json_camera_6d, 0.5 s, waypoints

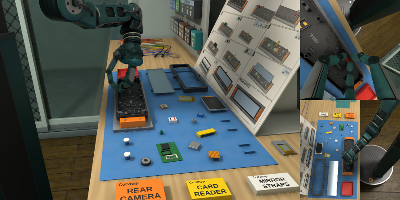R -108 -48 903, -36 87 35, -56 -49 67, 16, tips 0 -17 152, 12 7 151, -16 9 152. Base. Camera 370, -2 -91 -41
{"arm": {"position": [-0.108, -0.048, 0.903], "rotation": [-0.749, -0.044, -0.661, -0.559, -0.494, 0.666], "gripper": 0.016, "thumb": [0.000, -0.017, 0.152], "index": [0.012, 0.007, 0.151], "middle": [-0.016, 0.009, 0.152]}, "base": [0.000, 0.000, 0.000]}

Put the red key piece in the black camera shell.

{"arm": {"position": [-0.109, -0.052, 0.901], "rotation": [-0.749, -0.044, -0.661, -0.559, -0.494, 0.666], "gripper": 0.001, "thumb": [0.000, -0.015, 0.151], "index": [0.011, 0.006, 0.150], "middle": [-0.011, 0.007, 0.150]}, "base": [0.000, 0.000, 0.000]}
